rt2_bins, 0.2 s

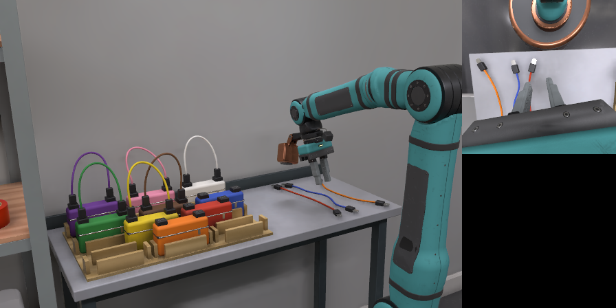R 442 -180 114, -31 2 -95, 13 99 -3, 30. Base. Camera -441 1145 645, 67 -69 -27, -72 -69 -3

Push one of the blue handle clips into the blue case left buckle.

0 121 105 112 132 140 129 186 128 128 128
